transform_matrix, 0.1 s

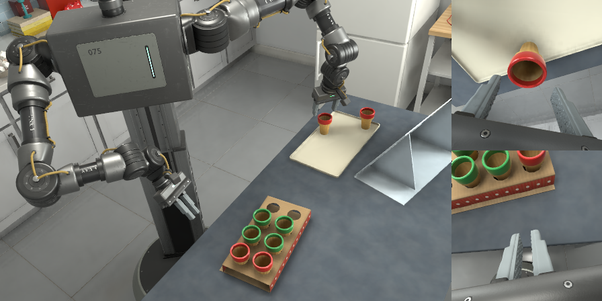R 354 120 973, 38 49 -79, 79 -61 0, 13. L -61 655 973, -29 -4 -96, 14 -99 0, 68. Base. Camera 1224 216 1905, -77 3 -63, 12 99 -11
right matrix: 0.479 0.792 0.377 0.354 0.625 -0.610 0.487 0.120 0.616 0.002 -0.787 0.973; gripper: 0.013
left matrix: 0.948 0.137 -0.288 -0.061 0.130 -0.991 -0.042 0.655 -0.291 0.002 -0.957 0.973; gripper: 0.068
base: 0.000 0.000 0.000

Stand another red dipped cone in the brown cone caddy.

right matrix: 0.479 0.792 0.377 0.354 0.625 -0.610 0.487 0.120 0.616 0.002 -0.788 0.973
left matrix: 0.948 0.137 -0.288 -0.062 0.131 -0.991 -0.041 0.659 -0.291 0.001 -0.957 0.966
